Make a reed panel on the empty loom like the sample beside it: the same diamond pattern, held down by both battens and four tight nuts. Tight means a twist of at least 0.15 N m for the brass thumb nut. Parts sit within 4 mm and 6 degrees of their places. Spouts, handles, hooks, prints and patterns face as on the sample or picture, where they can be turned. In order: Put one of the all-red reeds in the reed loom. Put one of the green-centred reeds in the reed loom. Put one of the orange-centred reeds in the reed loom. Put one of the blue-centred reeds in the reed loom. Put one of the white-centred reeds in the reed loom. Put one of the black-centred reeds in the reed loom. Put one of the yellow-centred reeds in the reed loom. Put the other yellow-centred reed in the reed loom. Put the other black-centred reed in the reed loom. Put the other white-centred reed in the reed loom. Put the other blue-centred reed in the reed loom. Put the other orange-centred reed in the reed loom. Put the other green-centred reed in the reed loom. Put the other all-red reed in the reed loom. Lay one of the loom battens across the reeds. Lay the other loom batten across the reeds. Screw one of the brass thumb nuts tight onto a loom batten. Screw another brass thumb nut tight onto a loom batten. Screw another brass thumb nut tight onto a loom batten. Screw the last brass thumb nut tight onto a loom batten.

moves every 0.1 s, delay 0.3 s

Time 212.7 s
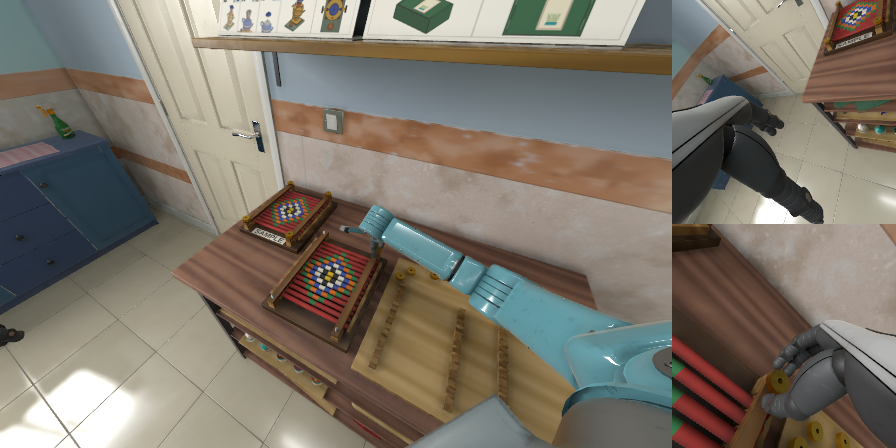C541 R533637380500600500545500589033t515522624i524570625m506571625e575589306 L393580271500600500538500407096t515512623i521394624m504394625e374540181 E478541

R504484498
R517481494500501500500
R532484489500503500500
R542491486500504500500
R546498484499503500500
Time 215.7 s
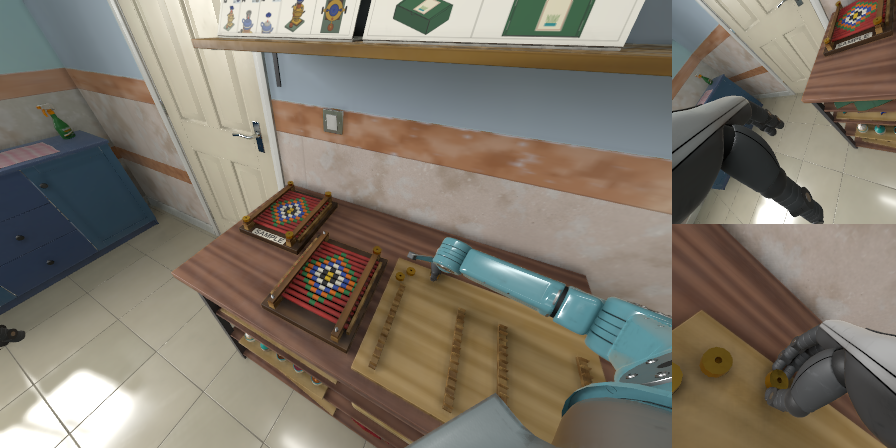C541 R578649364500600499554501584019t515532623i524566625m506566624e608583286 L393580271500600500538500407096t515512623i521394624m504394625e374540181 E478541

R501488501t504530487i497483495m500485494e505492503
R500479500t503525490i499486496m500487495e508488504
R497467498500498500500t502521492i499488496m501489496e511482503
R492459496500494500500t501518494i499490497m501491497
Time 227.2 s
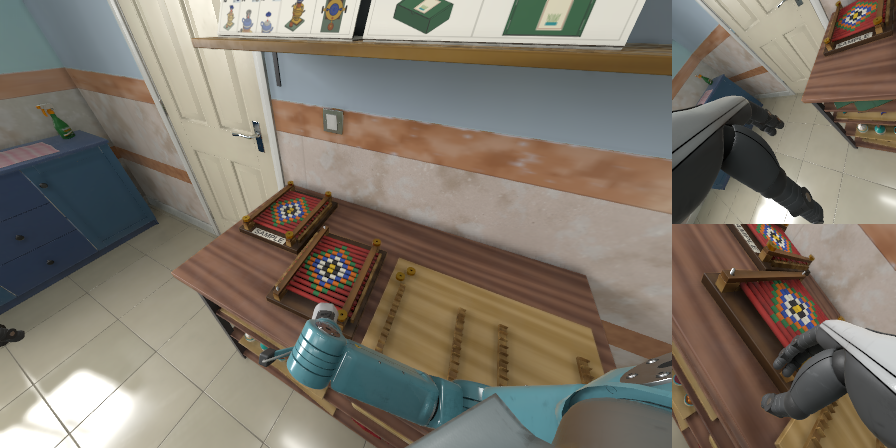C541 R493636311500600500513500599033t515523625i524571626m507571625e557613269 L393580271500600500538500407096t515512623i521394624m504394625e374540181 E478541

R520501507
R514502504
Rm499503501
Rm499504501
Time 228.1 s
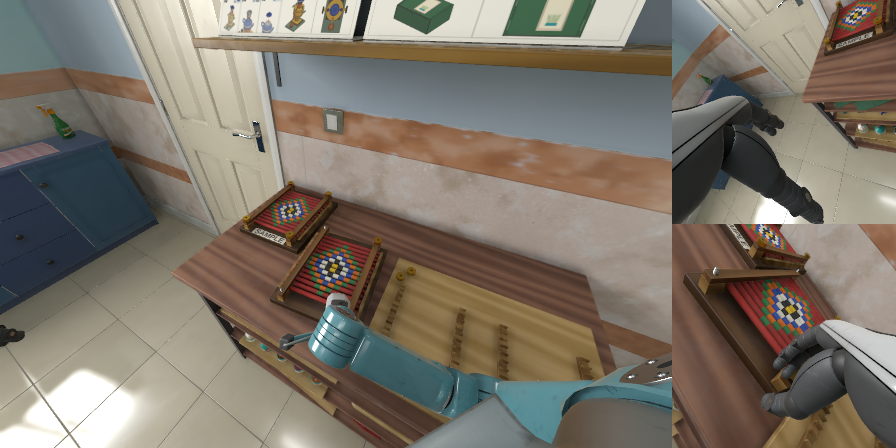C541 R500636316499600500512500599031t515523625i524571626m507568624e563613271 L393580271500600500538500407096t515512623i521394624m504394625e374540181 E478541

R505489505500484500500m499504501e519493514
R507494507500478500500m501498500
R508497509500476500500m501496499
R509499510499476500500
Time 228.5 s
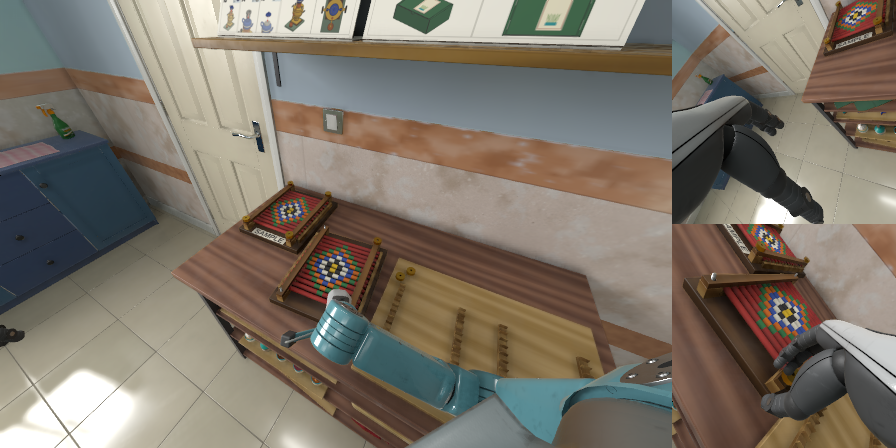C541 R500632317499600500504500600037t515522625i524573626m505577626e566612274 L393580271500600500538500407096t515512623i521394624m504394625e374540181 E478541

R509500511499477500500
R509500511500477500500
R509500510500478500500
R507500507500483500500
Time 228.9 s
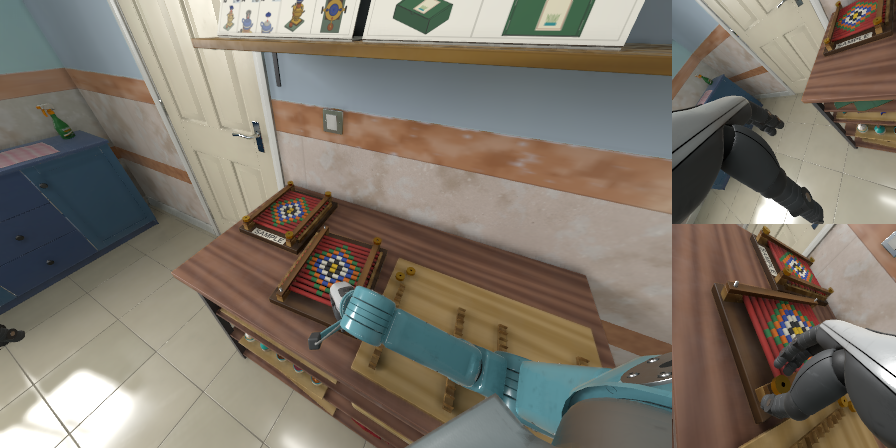C541 R504631320500600499471501596036t515521625i524573626m506573625e580606279 L393580271500600500538500407096t515512623i521394624m504394625e374540181 E478541

R505501505500489500500
R502500503500495500500
R501500501500498500500
hold
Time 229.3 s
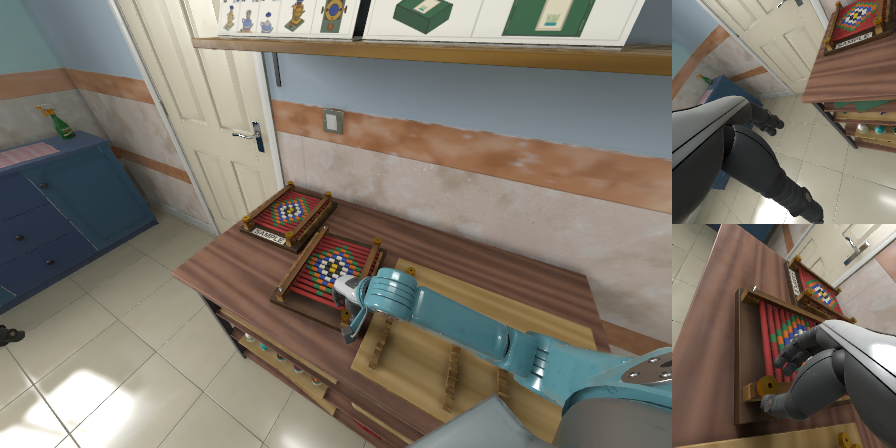C541 R507631324500600499445501584036t515521625i524573626m506573625e589601283 L393580271500600500538500407096t515512623i521394624m504394625e374540181 E478541

hold
hold
R500501499500497500500t500501500i500498500m500498500
R500503499500493500500
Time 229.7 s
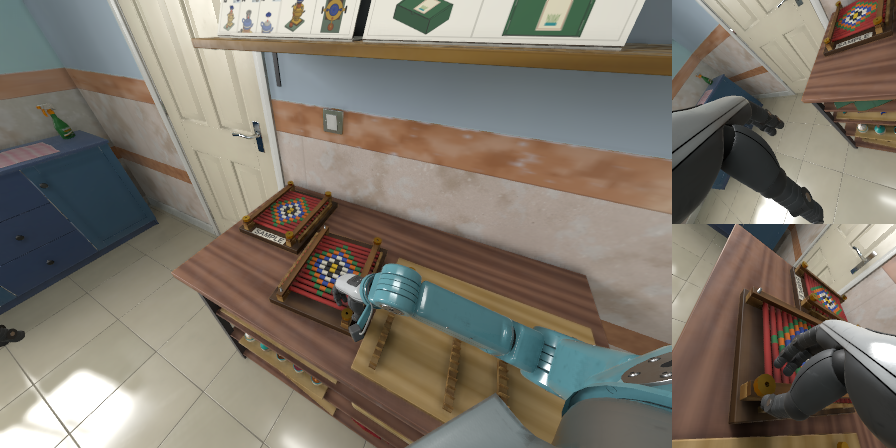C541 R508631325500600500443500582036t515521625i524573626m506573625e589600284 L393580271500600500538500407096t515512623i521394624m504394625e374540181 E478541

R500505500500487500500
R499506500500482500500
R499507500500480501500
R499507500500479501500
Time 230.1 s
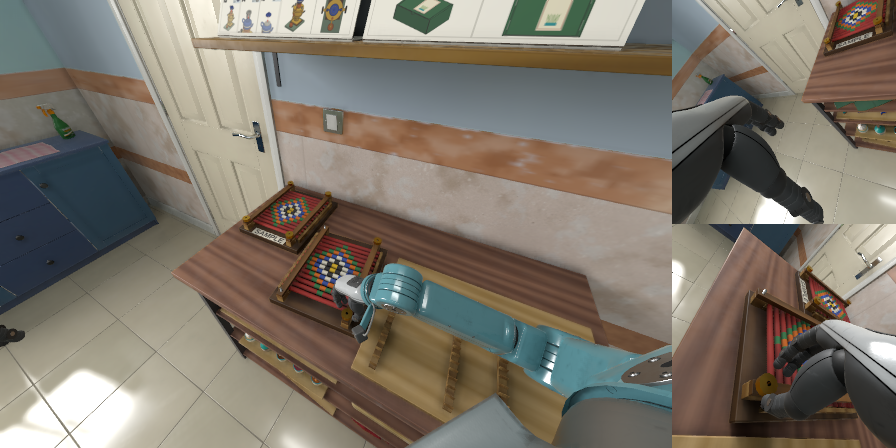C541 R508632324501600500435500576034t515522625i524571626m506571625e592598285 L393580271500600500538500407096t515512623i521394624m504394625e374540181 E478541

R500507500500480500500
R500507500500481500500
R500505500500485501500
R500503500500489501500
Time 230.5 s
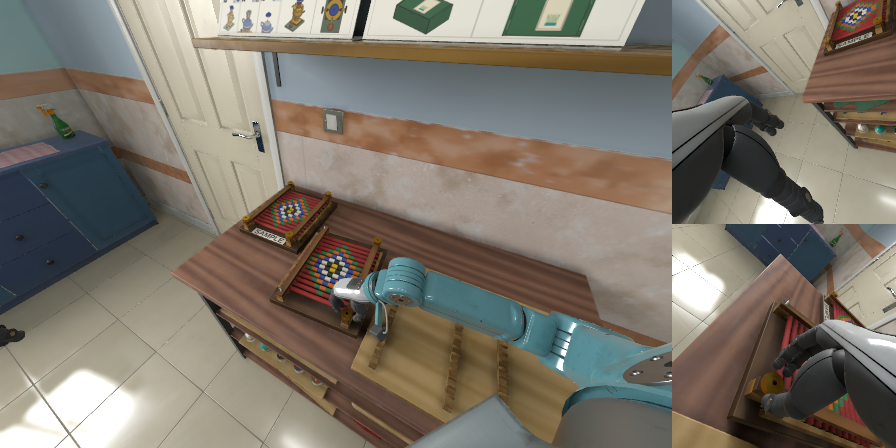C541 R507635324500600500416500553033t515522625i524571626m506571625e596593288 L393580271500600500538500407096t515512623i521394624m504394625e374540181 E478541

R500502500
hold
hold
hold
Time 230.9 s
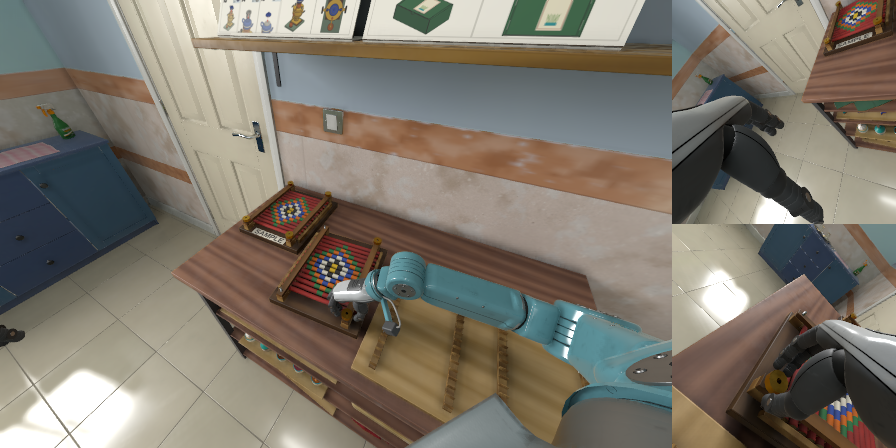C541 R507636324499600500408499539033t515522625i524571626m506571625e597590291 L393580271500600500538500407096t515512623i521394624m504394625e374540181 E478541

R499500500500500499500t500505500i500494500m500495500
hold
R499500500499501499500t500506500i500494500m500495500
R500500500499503500500t500503500i500498500
R500500500500514500500t501514496i499493498m500494498
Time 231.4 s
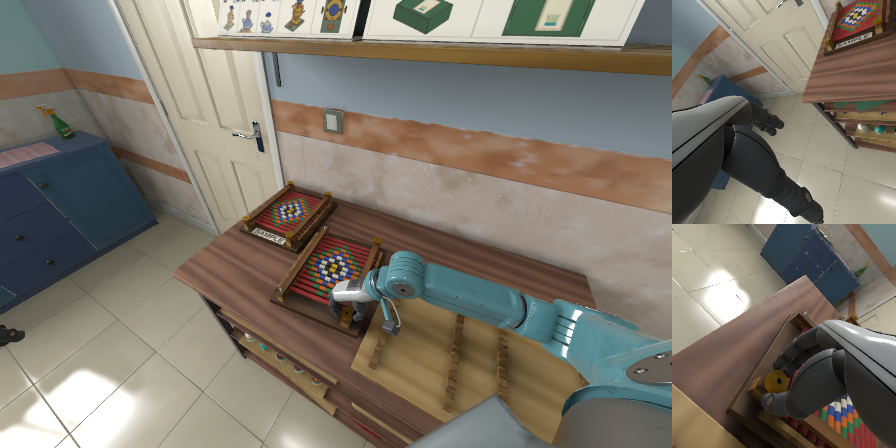C541 R507637324500600500408500539026t515525625i524567626m506568625e597591291 L393580271500600500538500407096t515512623i521394624m504394625e374540181 E478541

R500500500501527500500t503524492i498488496m500490496
R500500499501535500500t503525491i498487495m500489495
R500500500500535500500i498486495m500488495
R500500500500527500500t503524491m499487495
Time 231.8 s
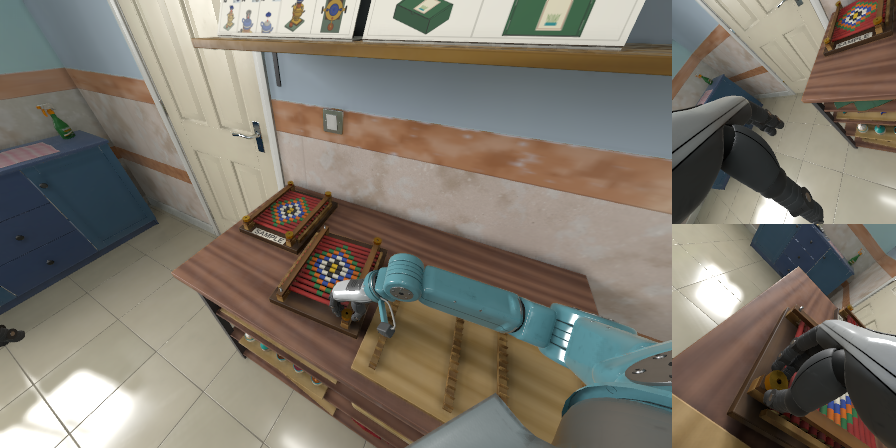C541 R507637324501600499417501556021t515529624i524565626m506565625e595594288 L393580271500600500538500407096t515512623i521394624m504394625e374540181 E478541

R500499500500518499500t503527490i498485495m499486494
R500500500500493500500
hold
hold
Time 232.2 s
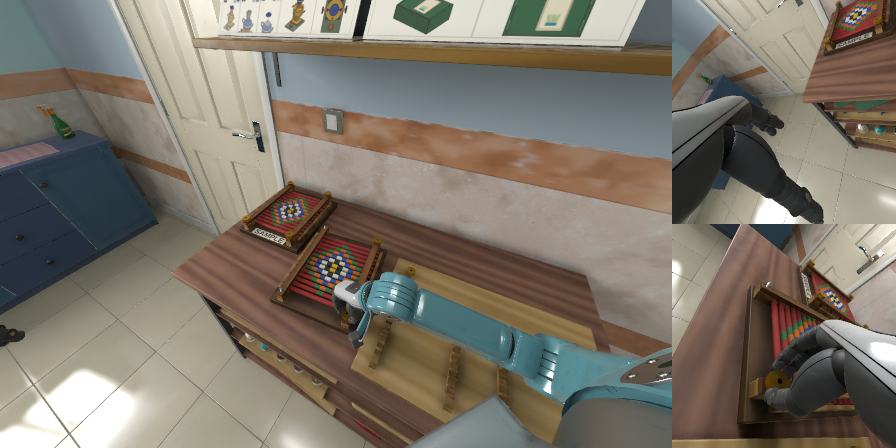C541 R507637324500600499445501584020t515530624i524564625m506565625e588602281 L393580271500600500538500407096t515512623i521394624m504394625e374540181 E478541

hold
hold
R500500500500490500500t502524492i497487496m500489496
R500500500500479500500t502521493i498488497m500490497
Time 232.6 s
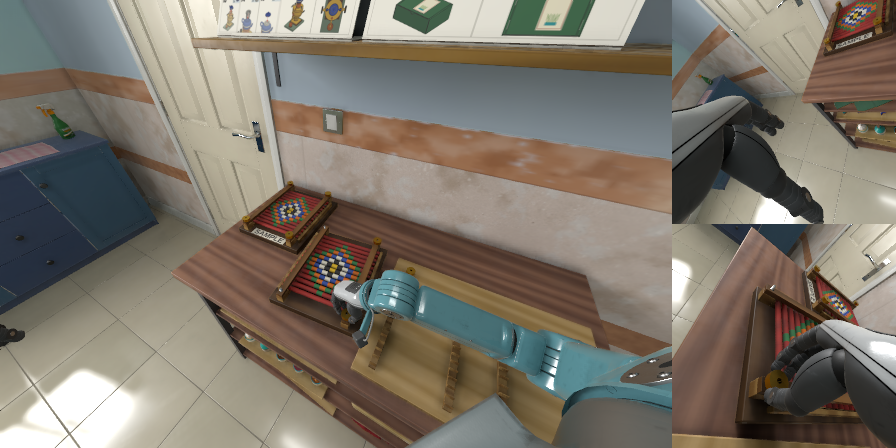C541 R507637324500600499436501577019t515529624i524564625m506564625e591600282 L393580271500600500538500407096t515512623i521394624m504394625e374540181 E478541

R500500500500468500500t502517495i498490497m500492497
R500500500500460500500t501514496i499491498m500494498
R500500500499452500500t501512497i498492498m500495498
R501500500499447500500i498493498
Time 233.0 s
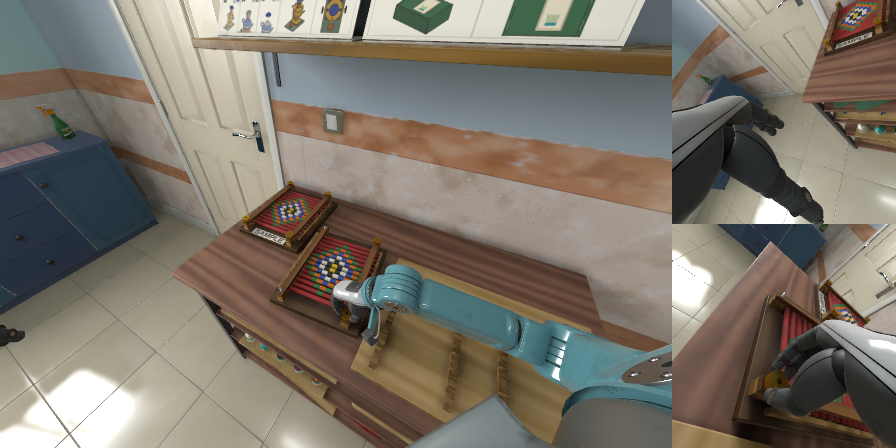C541 R507637324501600500418501557020t515529624i524564626m506564625e595594287 L393580271500600500538500407096t515512623i521394624m504394625e374540181 E478541

R501500501499445501500t501513496i498492498
R500500501499444501500t500515496m500494498
R500500501500444500500i499490497
R499500500500444500500t499516495i499489496m500493497
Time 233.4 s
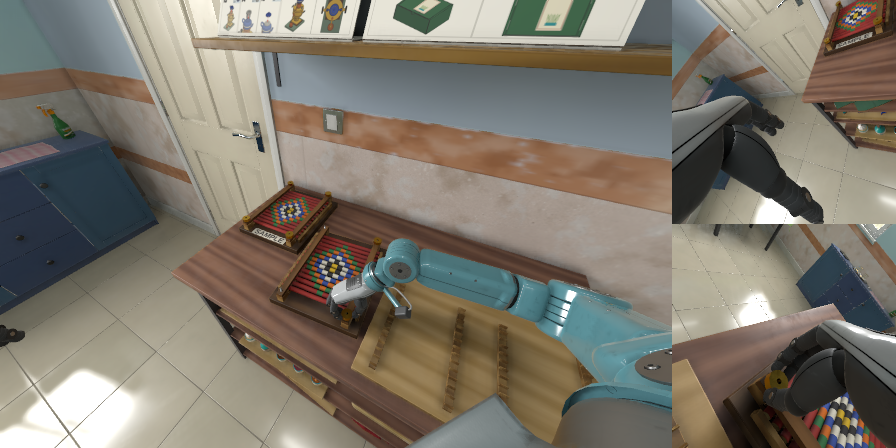C541 R507637325501600500401501489020t516529624i524565626m506564625e595584300 L393580271500600500538500407096t515512623i521394624m504394625e374540181 E478541

R499500500500443500500
R499500500500443500500
R499499500500443500500t500518495i498489497m500492497
R499499500500447499500t500520493i497488496m500491496
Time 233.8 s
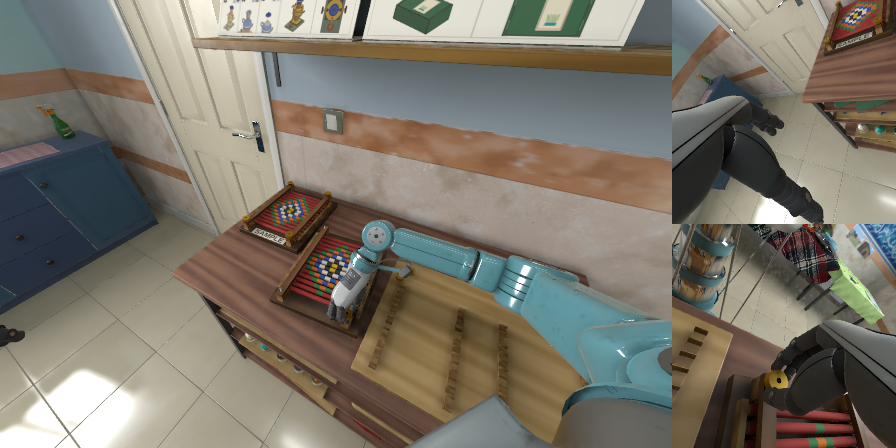C541 R507637325500600500439500421020t516529624i525564625m506564625e579583310 L393580271500600500538500407096t515512623i521394624m504394625e374540181 E478541

R499499501500466499500
R499499500500486499500
Rt499519494i498487496
hold
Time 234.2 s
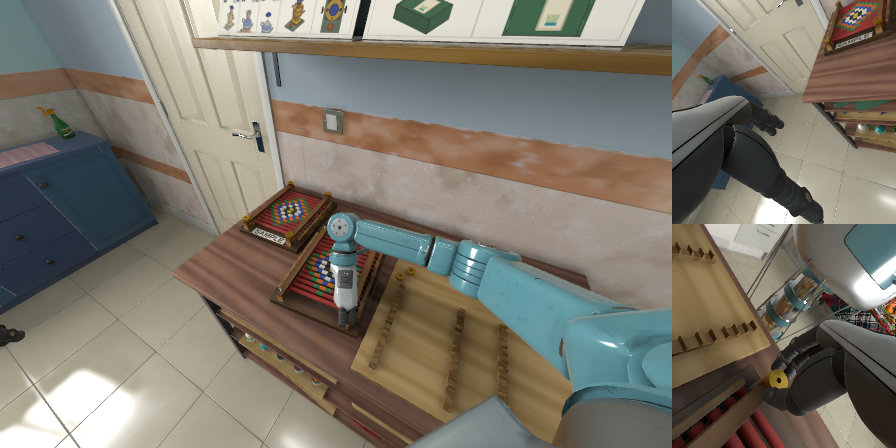C541 R507637325500600499502499400020t516530624i524565626m506564625e563580316 L393580271500600500538500407096t515512623i521394624m504394625e374540181 E478541

Rt499520493i498486496m500490496
hold
R499498500
Rt500519494i498487496e501495503
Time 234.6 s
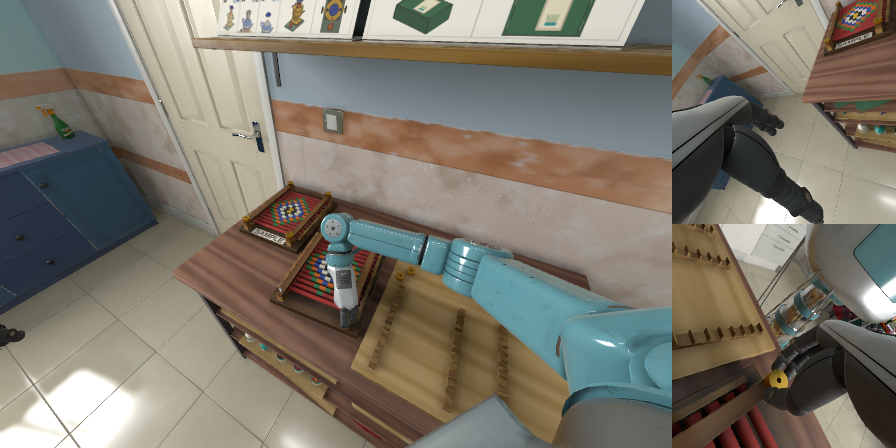C541 R507636325500600500505500400020t516530624i524565625m506564625e562580316 L393580271500600500538500407096t515512623i521394624m504394625e374540181 E478541

R499497500
Rt499518494i498488496m500491497
R500500500t499517494
Rm500492497
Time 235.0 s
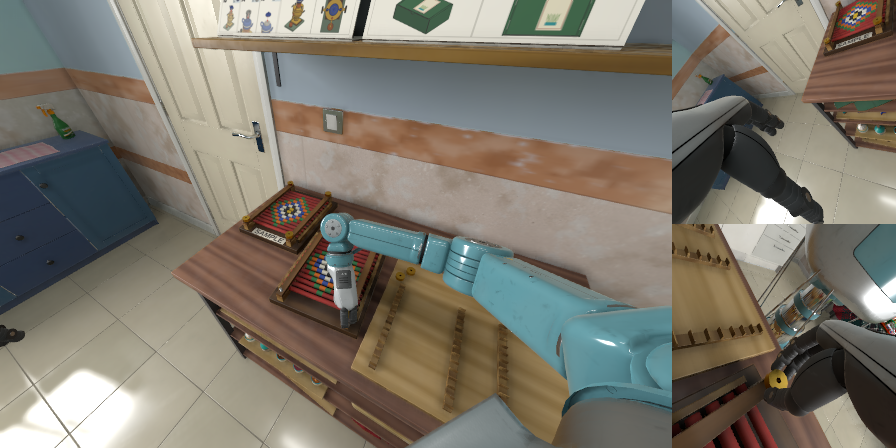C541 R507636325500600500505500400020t516530624i525565626m506565625e562579316 L393580271500600500538500407096t515512623i521394624m504394625e374540181 E478541

hold
hold
hold
hold
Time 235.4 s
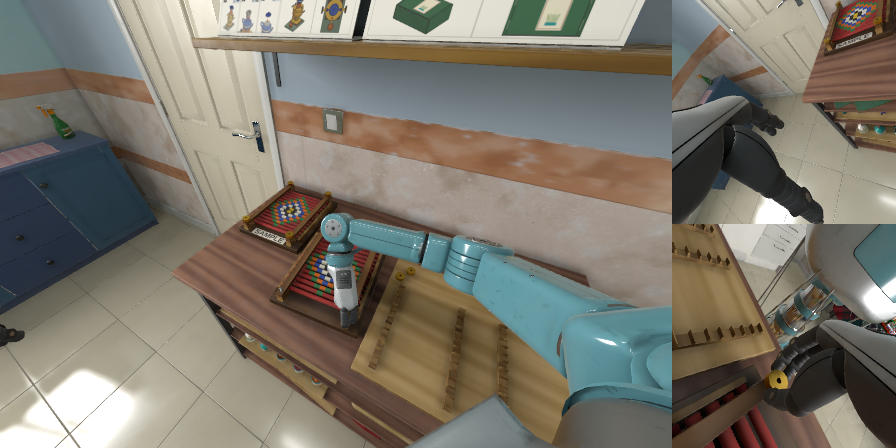C541 R507636325500600500505500400020t515529624i525564625m506565625e562579316 L393580271500600500538500407096t515512623i521394624m504394625e374540181 E478541

R499500500501522500500
R499500500501545500500
R500499500500555501500
R500500500500556501500t501519494m500491496
R500500500500556500500
R500500500500556501500t502521493i497488496
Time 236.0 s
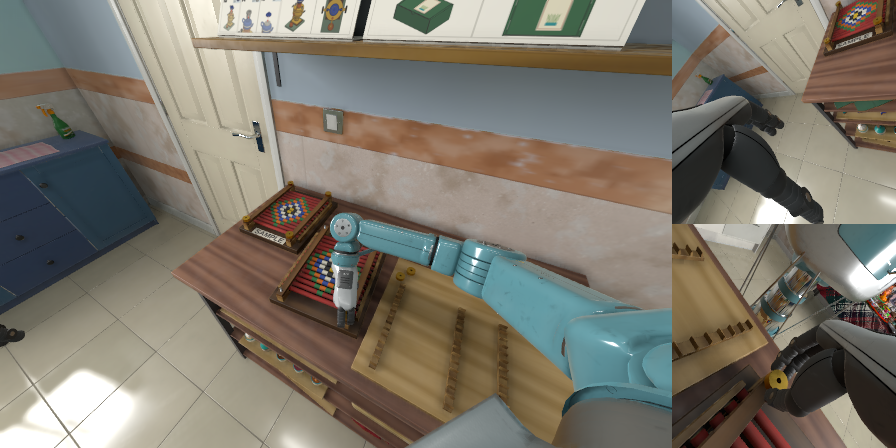C541 R507637325500600500466501406020t515529624i525564625m506565625e573582313 L393580271500600500538500407096t515512623i521394624m504394625e374540181 E478541

R500500500500555501500m499490496
R499500500500554501500t502522493i497487496
R499500500500553501500
R499499500500551501500t502523492
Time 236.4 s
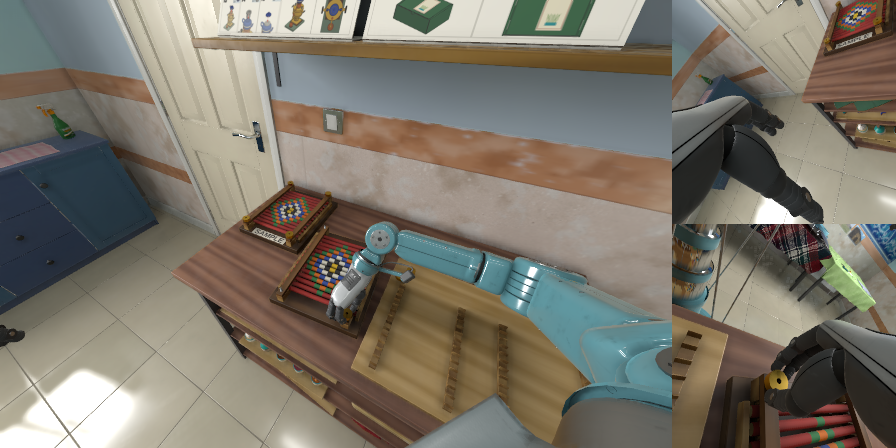C541 R507637325500600501409501459020t514529624i524564625m507564625e592583303 L393580271500600500538500407096t515512623i521394624m504394625e374540181 E478541

R499500500500549501500
R499500500500546501500t503521493i498488496
R499499500500541501500
R499500500500536500500
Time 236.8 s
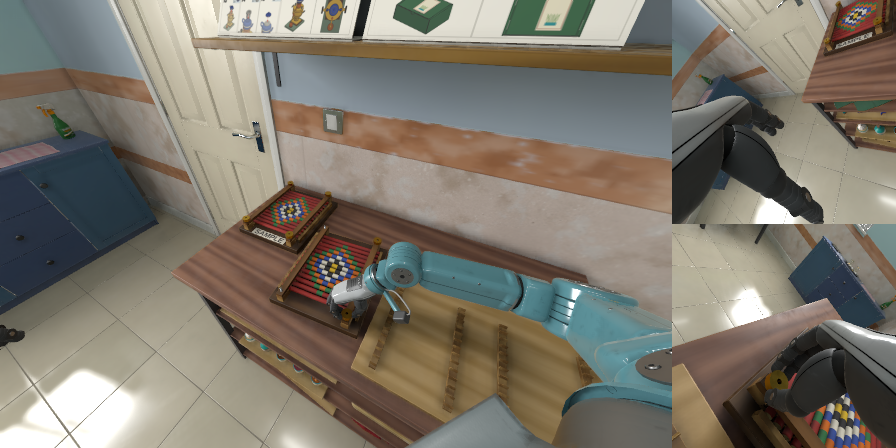C541 R507637324500600501405500532020t514529624i524563625m506564625e598587293 L393580271500600500538500407096t515512623i521394624m504394625e374540181 E478541

R499500500500530500500t503520494i498489497m500492497
R499500500500526500500
R499500500500523500500t503519494i498490497
R499500500500521499500t503518495
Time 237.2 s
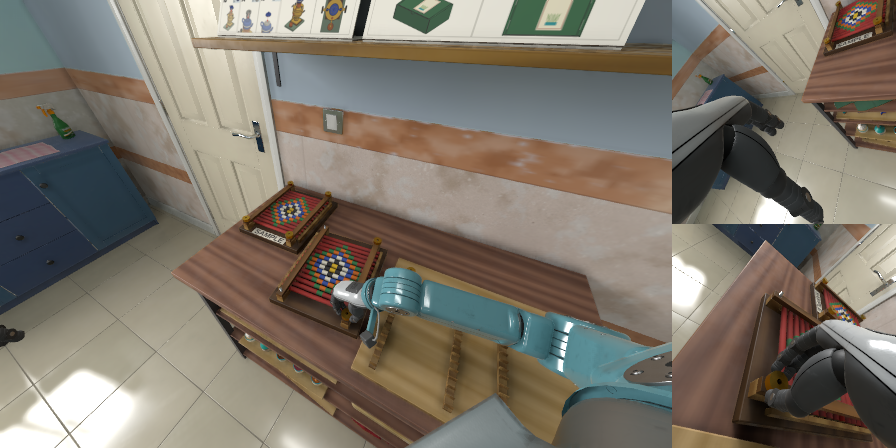C541 R507637324499600501437499577020t514529624i524563625m506564625e592598285 L393580271500600500538500407096t515512623i521394624m504394625e374540181 E478541

R499500500500514499500t503517495m500493497
Ri499491497
Rt503516495
hold
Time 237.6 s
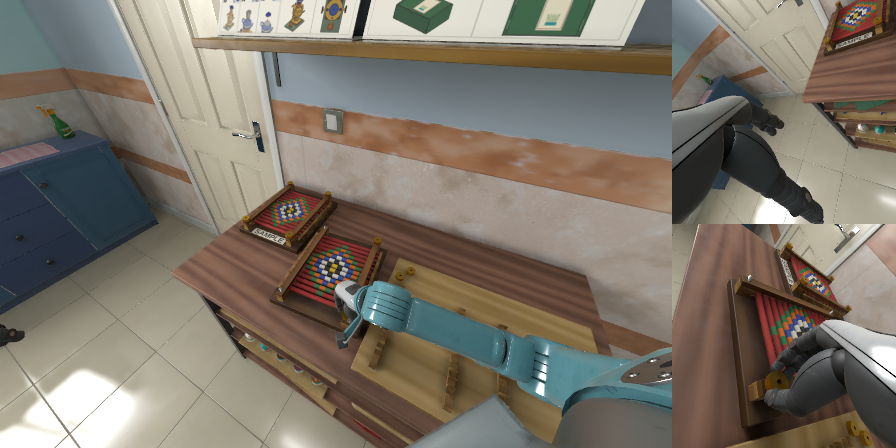C541 R507637324499600501464499593020t514528624i524563626m506564625e585604280 L393580271500600500538500407096t515512623i521394624m504394625e374540181 E478541

hold
R500499499499500499500t502510498i499495499m500496499
R500499499498499499500t500502500i500499500m500499500
Rt500499500i500501500m500501500
R498500498t500498500i500501500m500501500
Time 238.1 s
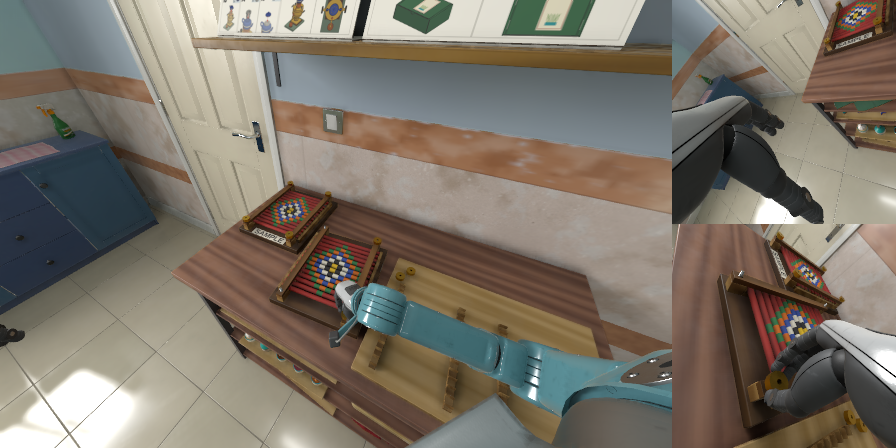C541 R507637324500600501466499594020t514528624i524563625m506564625e584604281 L393580271500600500538500407096t515512623i521394624m504394625e374540181 E478541

R488499492t500498500i500502500m500502500
R478499485500501500500t500497500i500502500m500502500
R483499476t500496500i500506500m500503499e485508494
R496499473t501497500
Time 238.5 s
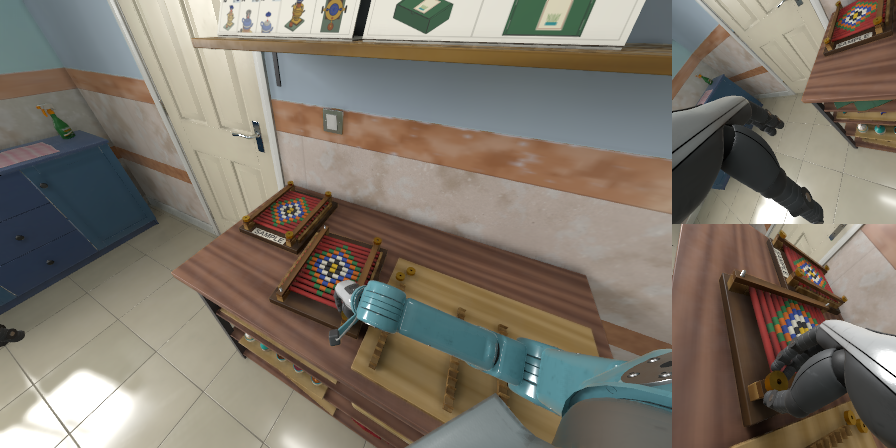C541 R506636324501600500465501594024t514526624i524565626m506567626e582605281 L393580271500600500538500407096t515512623i521394624m504394625e374540181 E478541

R510500478
R517501487i499501500
R511500497
R501500504
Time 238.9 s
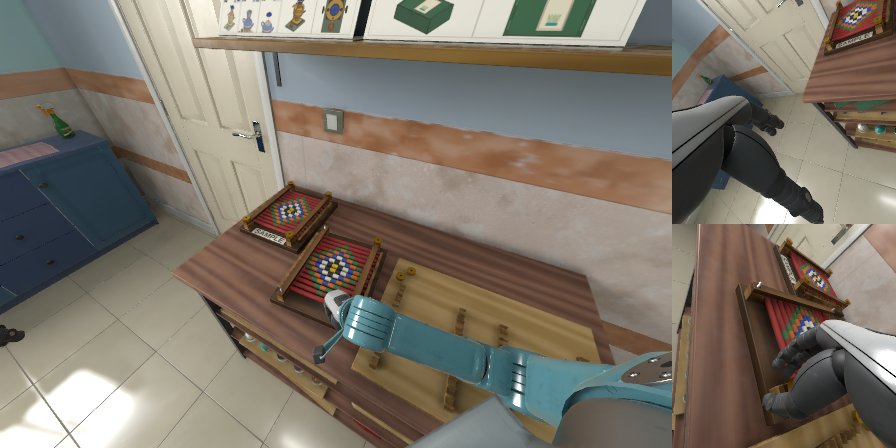C541 R501636314500600500466500594032t514523624i525571626m506571625e580607277 L393580271500600500538500407096t515512623i521394624m504394625e374540181 E478541

R494501510
R491501514m500502501
R494501518m500504502
R501501519m501505502
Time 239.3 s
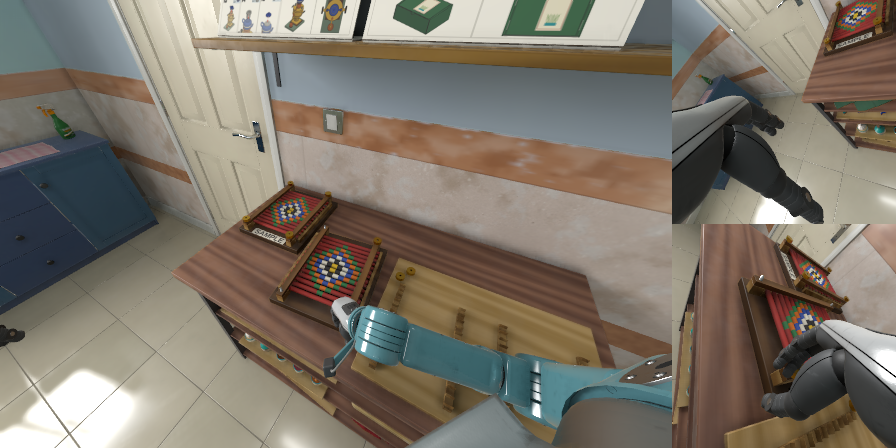C541 R504636313500600500466501594032t515523624i524571626m506568624e582606277 L393580271500600500538500407096t515512623i521394624m504394625e374540181 E478541

R510500520m500505502
R515500519m500505501
R501501506
R484500490m500499499
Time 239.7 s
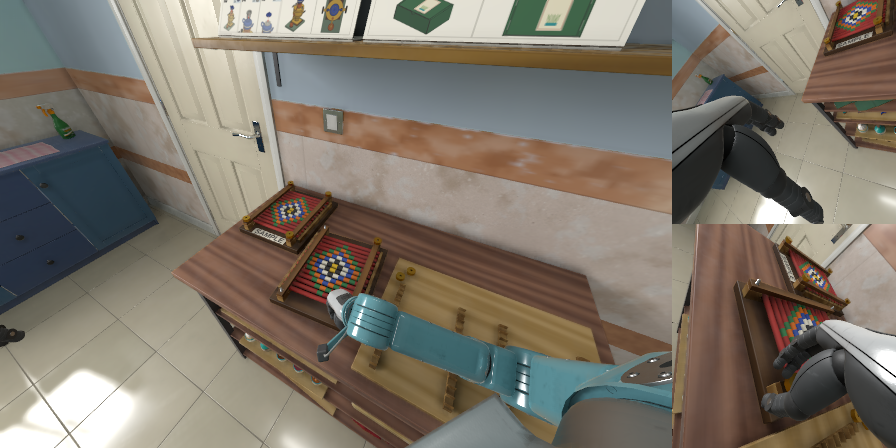C541 R503636320500600499466501594033t515523624i524571626m507571626e581606280 L393580271500600500538500407096t515512623i521394624m504394625e374540181 E478541

R483500478m500498499e487507495
R495499474
R510500478m500498500
R517500486
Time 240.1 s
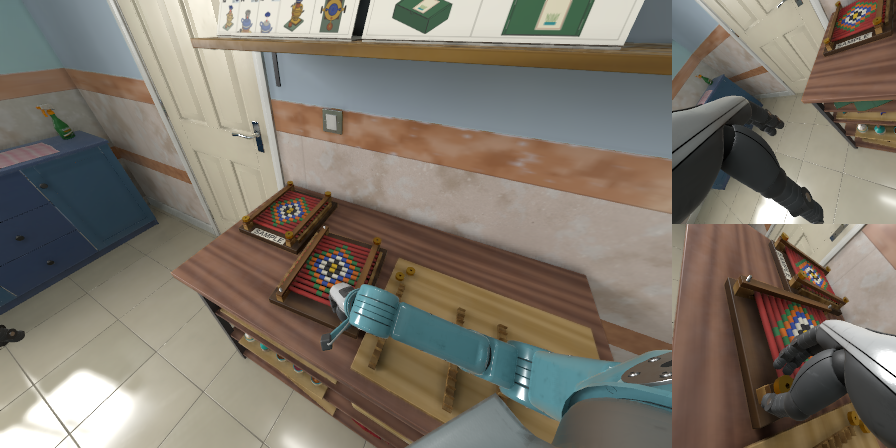C541 R501636320500600499466501594034t515523624i524571626m507573626e578607280 L393580271500600500538500407096t515512623i521394624m504394625e374540181 E478541

R510500497
R500500505
R494501510
R492501514
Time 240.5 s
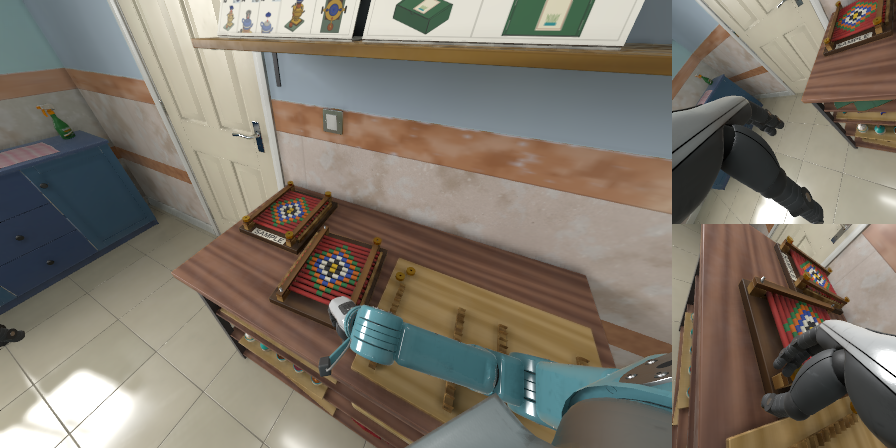C541 R505636312500600500466500594033t515523624i524571626m507571625e583606276 L393580271500600500538500407096t515512623i521394624m504394625e374540181 E478541

R495500517m499504501
R500500518m499505501
R509500520m499506501
R515500520
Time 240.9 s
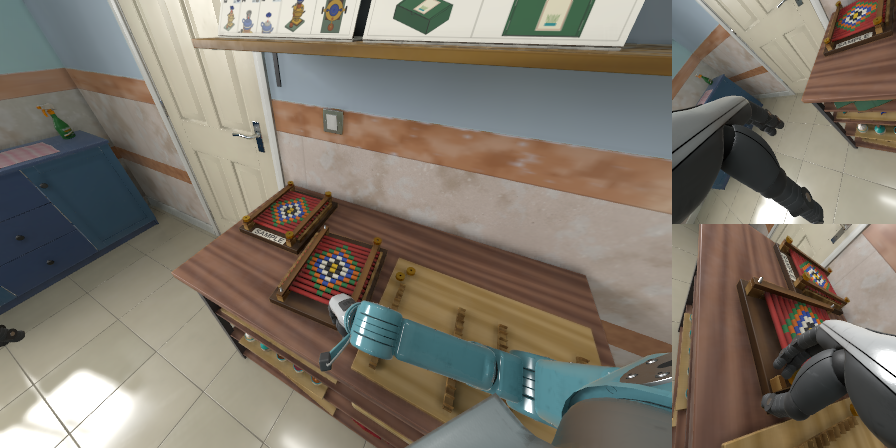C541 R503636316500600499466501594031t515523624i524571626m507568625e580606279 L393580271500600500538500407096t515512623i521394624m504394625e374540181 E478541

R502501506
R484501489m500499500
R483500477m501498500e487507494
R496499474e499504491
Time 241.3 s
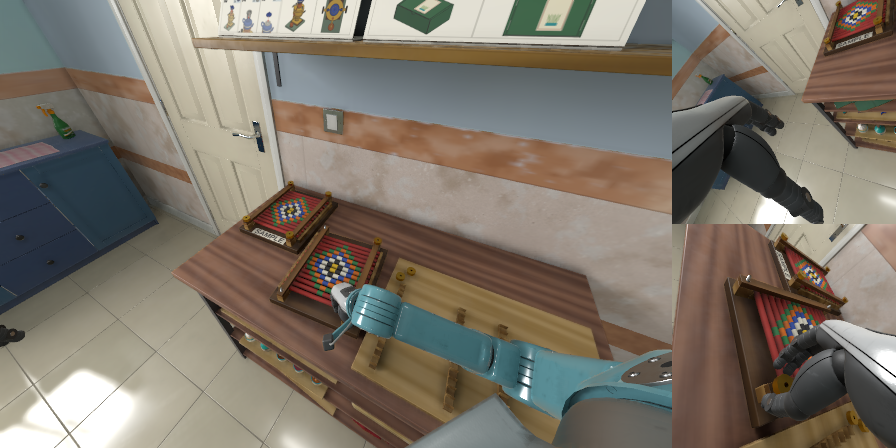C541 R505636323501600499466501594034t515523624i524571626m506573626e582605281 L393580271500600500538500407096t515512623i521394624m504394625e374540181 E478541

R510500479m500498500e512500490
R517500486
R510500496
R501500504
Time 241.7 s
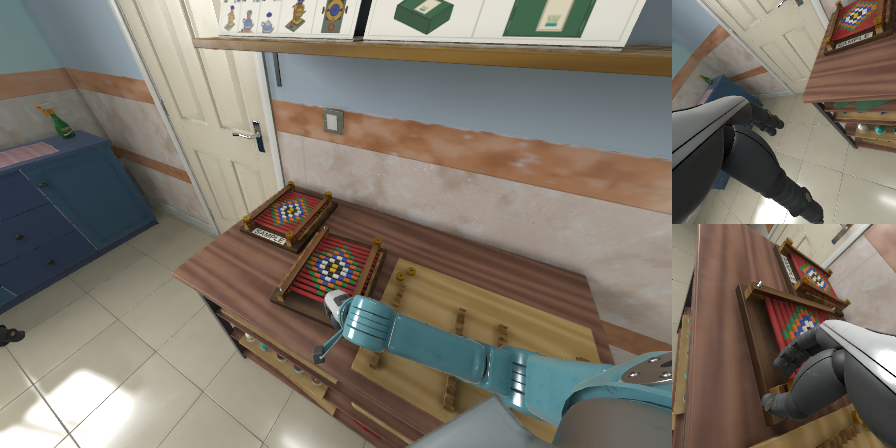C541 R502636315500600500466501594034t515523624i524571626m507572626e581607278 L393580271500600500538500407096t515512623i521394624m504394625e374540181 E478541

R494501511
R491501514m500503500
R494500517
R501501519m500507501
